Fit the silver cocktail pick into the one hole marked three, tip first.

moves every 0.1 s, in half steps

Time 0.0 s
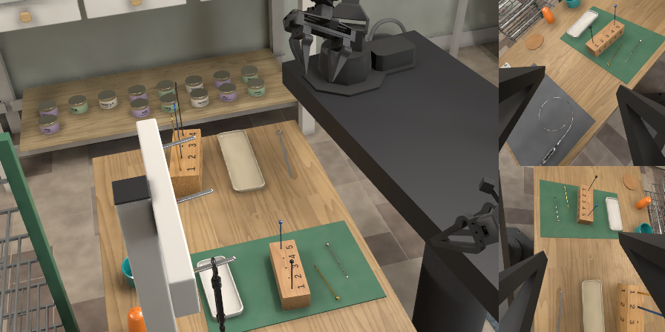C538 R524658517489574433414460470066 L561664409427562529560537571066

R498488496496500502486 L496490502502500504500
R499498486498500500500
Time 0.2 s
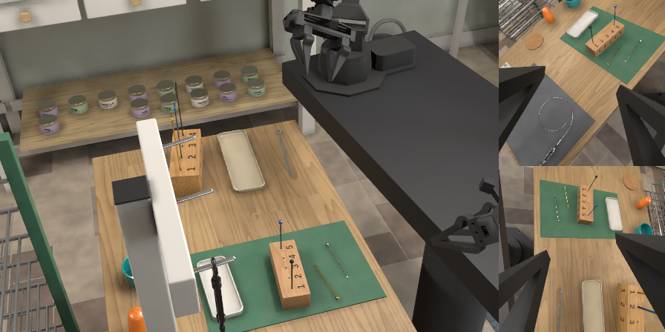C538 R524658517489574433414460470052 L561664409427562529560537571066

R499512470498500498500
R502534444498500494500 L496490500500500502500
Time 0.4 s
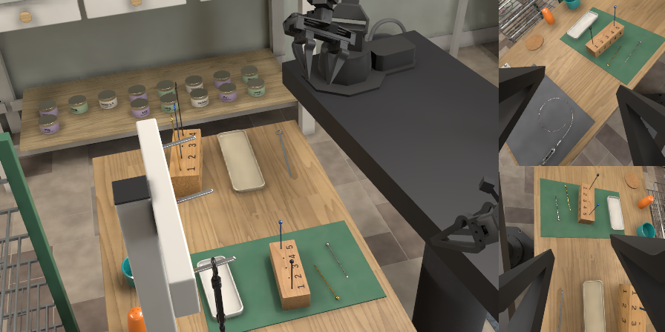C538 R524660515490575434413461469052 L561664409427562529559537571066

R505552416496500490500
R508564398497500486500
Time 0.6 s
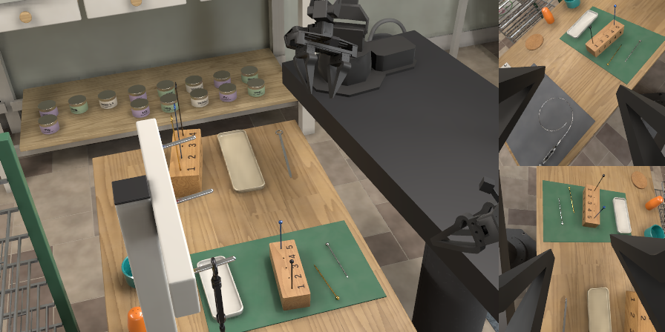C538 R525666509492575435412464469052 L561664409427562529560537571066

R508570390497500484500
R508574390499500484500
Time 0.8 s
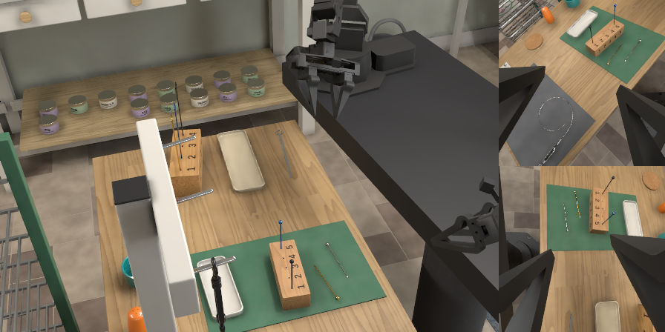C538 R526673501496576435410469468052 L561664409427562529560537571066

R508576390499502484500
R510582392499502482500
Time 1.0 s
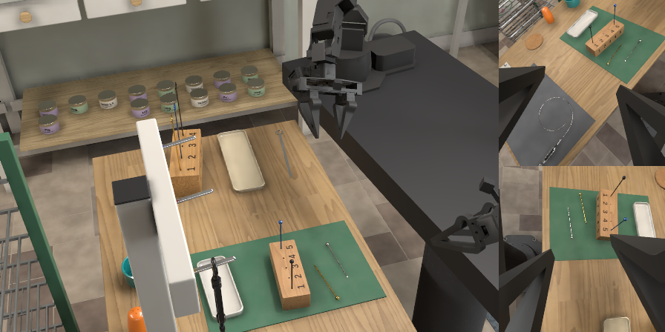C538 R527680493500577436409473468052 L561664409427562529560537571066

R510586392499502482500
R510592398499502480500
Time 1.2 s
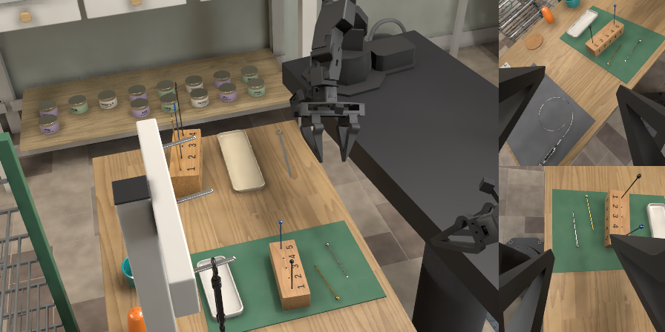C538 R528689485504578437408478467052 L561664409427562529560537571066

R509596406499502478500
R511600412499502478500
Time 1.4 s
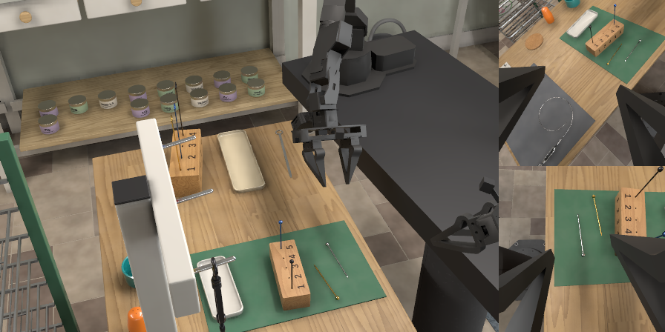C538 R529698478509578438407484466052 L561664409427562529560537571066

R511602416499504476500
R513602422499504476500
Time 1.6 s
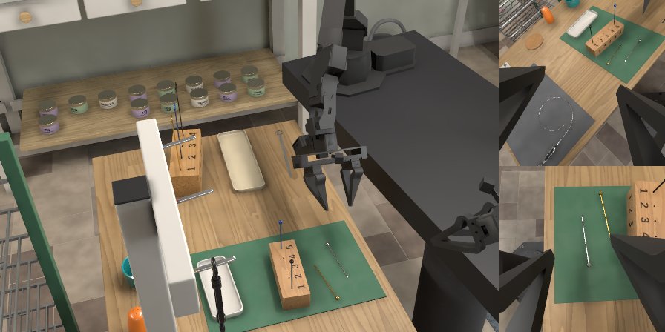C538 R530708472513578439406490467052 L561664409427562529560537571066

R514602432499504476500
R514586444499502482500
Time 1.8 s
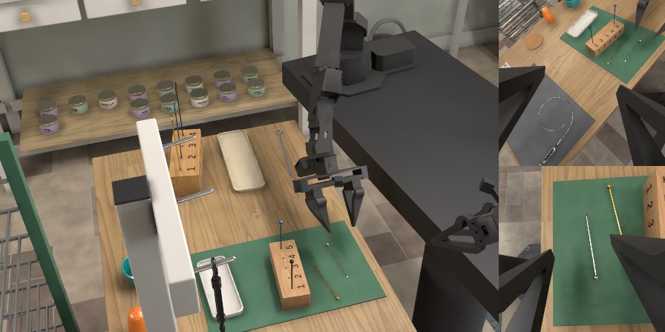C538 R531717468518578439406496467052 L561664409427562529560537571066

R510564456496502488500
R505536468
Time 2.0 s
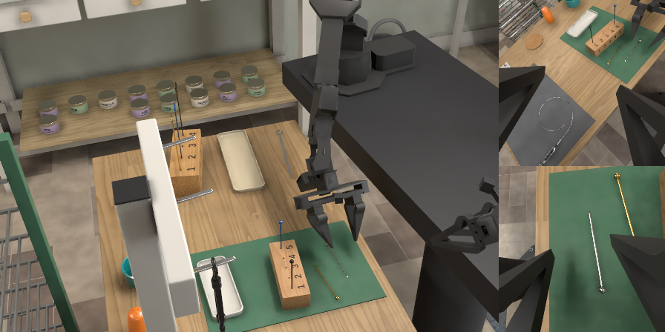C538 R532723466520577440405499467052 L561664409427562529560537571066

hold
hold
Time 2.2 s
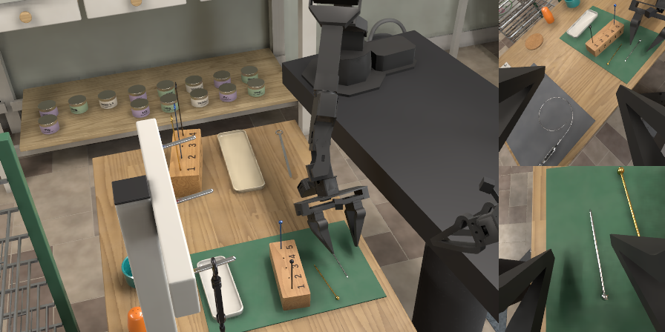C538 R532725465520577439405500468052 L561664409427562529560537571066

R501488486
R501486486496500500461
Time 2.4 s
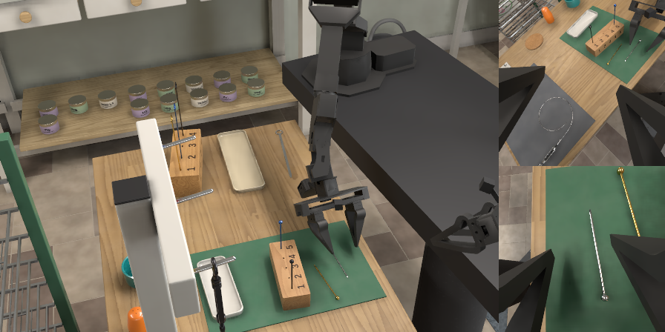C538 R532726465520577439405500468049 L561664409427562529560537571066

R495492486496502498500
R487502485494506494500
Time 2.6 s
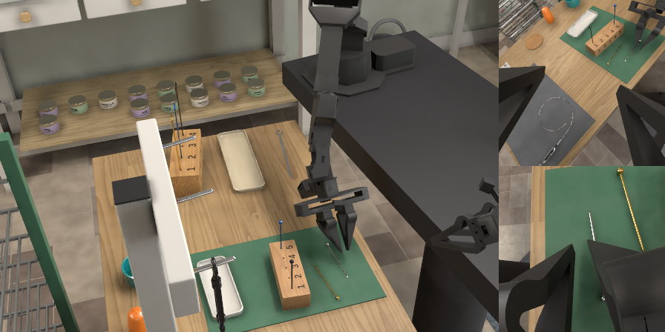C538 R532726464520577439405500469013 L561664409427562529560537571066

R481510485492510490500
R477514485492512488500
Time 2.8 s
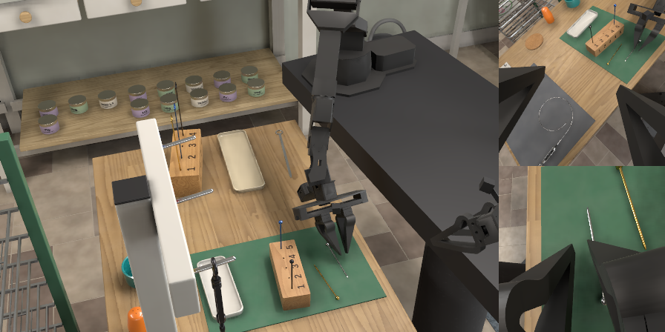C538 R531728464521576438405502470013 L561664409427562529560537571066

R479510485
R486504487
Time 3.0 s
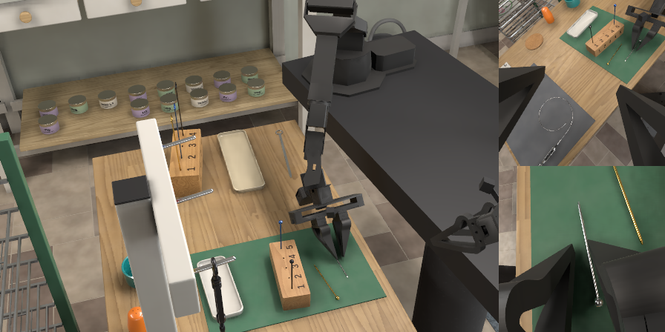C538 R529730464521575437404505473013 L561664409427562529560537571066

R494498488
R496492488
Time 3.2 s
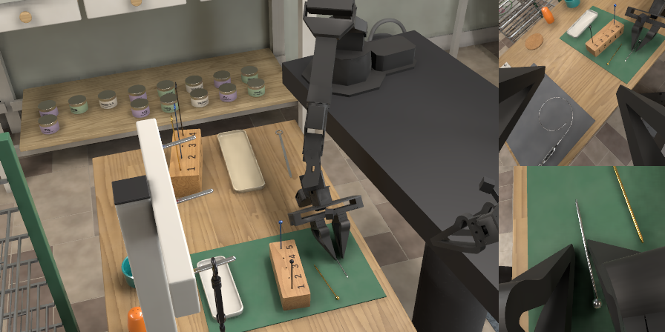C538 R529731464521574437404505474013 L561664409427562529560537571066

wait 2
R496484488
R497482486
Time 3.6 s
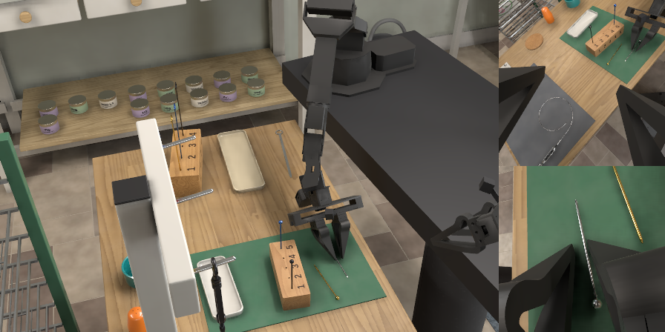C538 R529731464521574437404505474013 L561664409427562529560537571066

R497480486
hold
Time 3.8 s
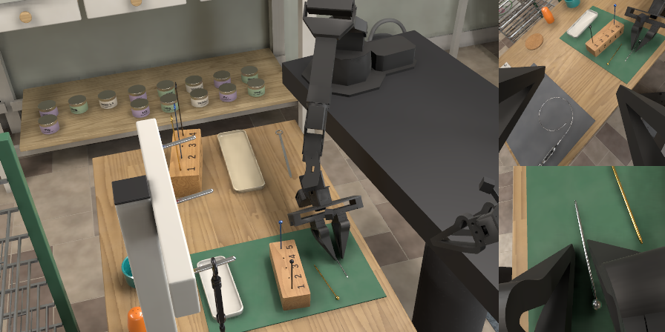C538 R529731464521574437404506474013 L561664409427562529560537571066

hold
R496480488496500500487
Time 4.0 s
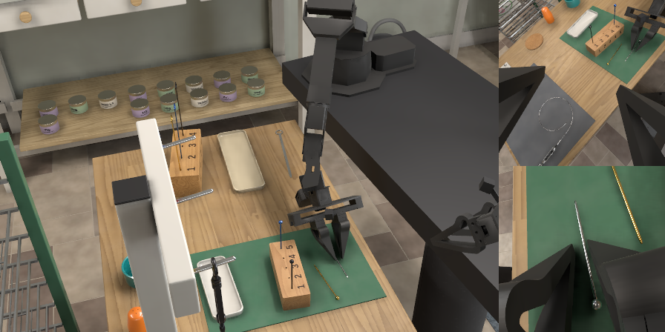C538 R529731464521575437404506474013 L561664409427562529560537571066

hold
hold
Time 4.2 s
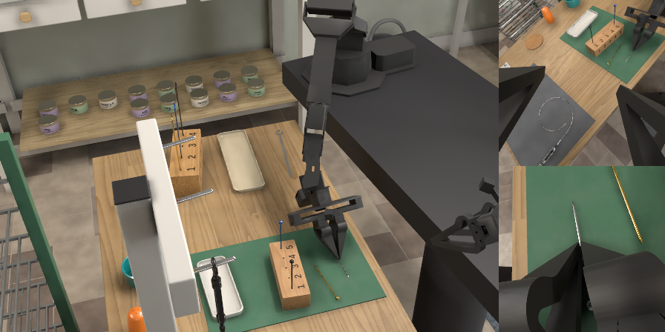C538 R529731464522575437404506474001 L561664409427562529560537571066

hold
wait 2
R497454486496498504500
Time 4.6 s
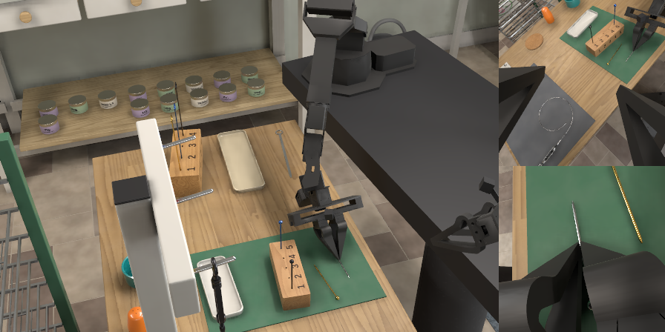C538 R529731464522575437404506474001 L561664409427562529560537571066

R495428486498494508500
R489406486499484518500
